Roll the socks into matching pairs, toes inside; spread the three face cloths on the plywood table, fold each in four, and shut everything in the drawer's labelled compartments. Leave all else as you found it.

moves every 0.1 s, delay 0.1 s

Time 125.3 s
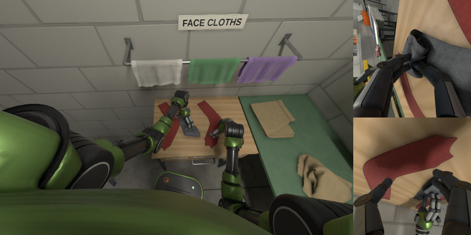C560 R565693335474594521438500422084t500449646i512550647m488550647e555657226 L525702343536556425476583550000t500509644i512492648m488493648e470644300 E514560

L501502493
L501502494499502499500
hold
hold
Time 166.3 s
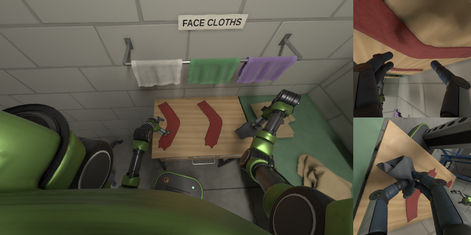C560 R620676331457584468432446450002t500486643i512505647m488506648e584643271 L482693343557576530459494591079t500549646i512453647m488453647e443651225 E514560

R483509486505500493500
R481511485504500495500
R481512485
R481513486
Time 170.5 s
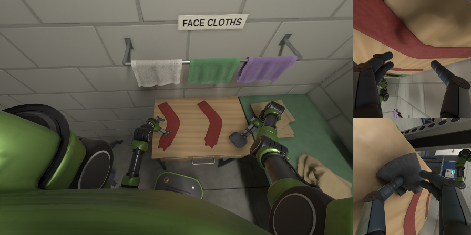C560 R613698326431551449459414470035t500472646i512523646m488523646e595630283 L482693343557576530459494591079t500549646i512453647m488453647e443651225 E514560

Rt500503499
Rt500503499
hold
Rt500502500
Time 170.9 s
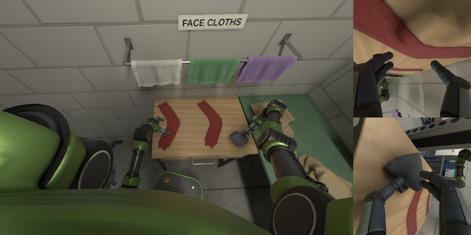C560 R616698328431551449459414470032t500474646i512523646m488523646e598624287 L482693343557576530459494591079t500549646i512453647m488453647e443651224 E514560

Rt500501500
hold
hold
hold
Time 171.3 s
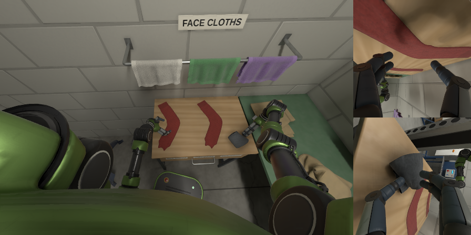C560 R616698329431551449459414470030t500476646i512523646m488523646e598624287 L482693343557576530459494591079t500549646i512453647m488453647e443651225 E514560

hold
hold
hold
R501492500502499498500t500496500i500503500m500504500 L501500501500500501500t500497500i500502500m500503500
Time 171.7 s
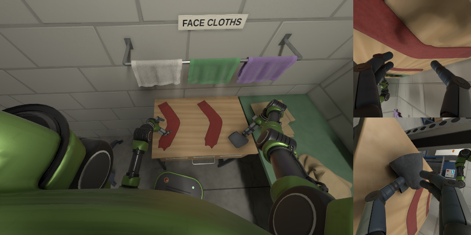C560 R616698329431551449459414470030t500476646i512523646m488523646e598624287 L482693343557576530459494591079t500549646i512453647m488453647e443651225 E514560

R502483501504499495500t500493500i500507500m500507500 L504500504499499503500t500488500i500511500m500511500
R503474501506498492500i500506500 L508500509499499504500m500511500
R502468501508497489500 L511500513499498506500t500488500i500511500m500512500
R500468501509497488500 L515500516499498506500t500498500i500502500m500502500
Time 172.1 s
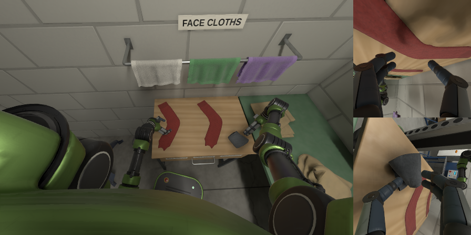C560 R617695329433555450456416467039t500471646i512527646m488527646e595629283 L483693344555578530459494591068t500543646i512458647m488458647e442652227 E514560

R498471500510496488500 L518501518499497507500t500492499i500506499m500506499
R493478498511495488500 L523501522499497509500t500497500i500504500m500504500
R486483497511494489500 L527501525498497511500t500495500i500505500m500505500
R474487495511494489500 L533502529497497512500t500494499i500505499m500505499
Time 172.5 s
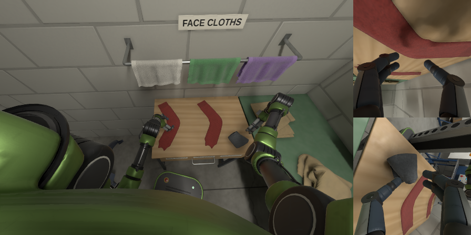C560 R617684330445571455446429455044t500469646i512530646m488530646e588638276 L489694350547583530457492590049t500533645i512466647m488467647e441654236 E514560

R463489493511493489500 L537503532497497513500t500484496i500512497m500512497
R452491491511493489500 L541504535497497513500t500501500i500501500m500501500
R444492490511493489500 L543505536497498514500t500504501i500499501
R441494490511493489500 L543505536497498513500
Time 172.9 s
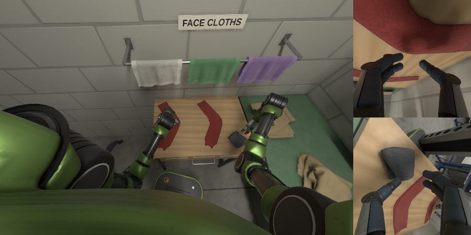C560 R607681328459583461441444442044t500469646i512530646m488530646e577646267 L501696361534590529456488589031t500523643i512474645m488475645e446657254 E514560

R441495490512493489500 L541504534497498513500
R444497491511493490500 L536503531497498511500i500499500
R448499491510494492500 L531503528497498509500t500501500
R450503492510494493500 L528503525497499507500
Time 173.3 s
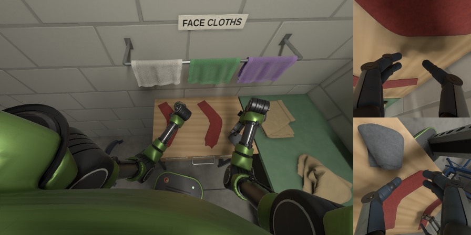C560 R588680326474592470440460431044t500469646i512530646m488530646e564653255 L514698372519595526455484588043t500530645i512471647m488471647e460655273 E514560

R452507493510494494500 L526503524496499506500
R452511493509494494500 L525503523496499505500
R453514493509494495500 L523503523496499505500
R453518494509494495500 L522503522497499504500
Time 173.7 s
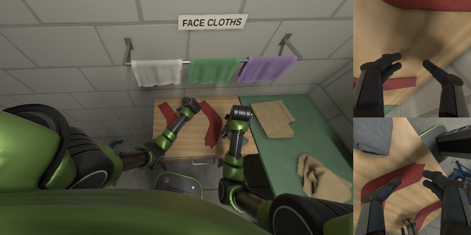C560 R572682324484596479442474423044t500469646i512530646m488530646e558656243 L524699381511597523455485588044t500531645i512470647m488470647e471650285 E514560

R453521494509494495500 L521503521497500504500
R453525494509494494500 L519503519497500504500
R453527494510494494500 L518502518496499504500
R455528494509494495500 L515502516496499504500
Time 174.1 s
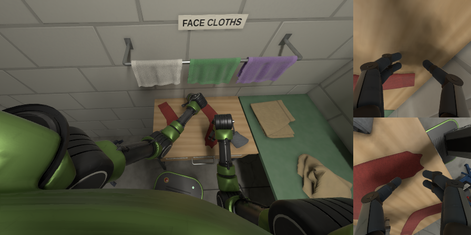C560 R558688323491599487446484418044t500469646i512530646m488530646e555657233 L530700387507598519456486588044t500531645i512470647m488470647e480643295 E514560

R459526495508495496500 L512501514497499504500
R467523496507496496500 L509501510498500503500
R475518497505497497500 L506500507498500503500
R484511498
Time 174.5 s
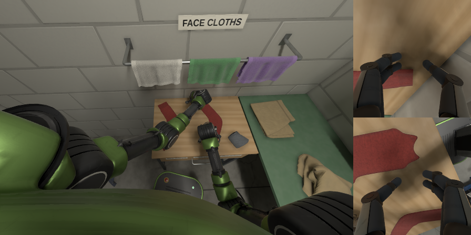C560 R543698322499600497451497413044t500469646i512530646m488530646e556657226 L535702393501599515455487589044t500531645i512470647m488470647e487635303 E514560

R492505498502499500500
hold
hold
hold
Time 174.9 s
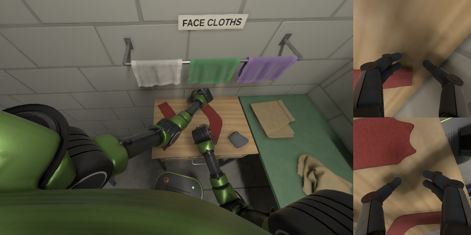C560 R539701322500600500452500412044t500469646i512530646m488530646e557657225 L536702394499599513456488589044t500531645i512470647m488470647e489633305 E514560

hold
hold
R500499500
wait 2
L499500500 B501496500
B505484500
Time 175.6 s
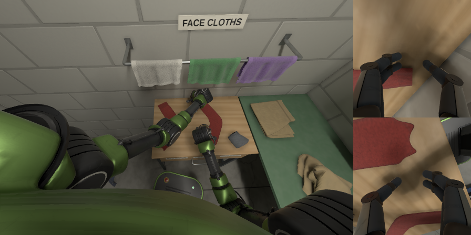C560 R539701322500600500452500412044t500469646i512530646m488530646e557657225 L536702394499599514456488589044t500531645i512470647m488470647e489633305 E514560

R501500499 B509469500
L504500499 B512459500
B512458499
B509468499
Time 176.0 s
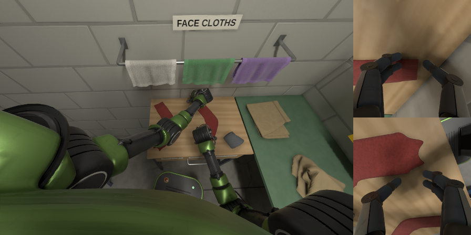C560 R544697325500600500454500411044t500469646i512530646m488530646e564653228 L539698397500599513454488588044t500531645i512470647m488470647e495629308 E514560

B504484500
hold
hold
hold
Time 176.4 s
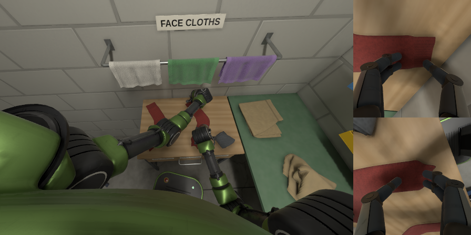C560 R535700326499600500454500411044t500469646i512530646m488530646e553656230 L531701398498599514454487588044t500531645i512470647m488470647e483632309 E514560

hold
hold
hold
hold
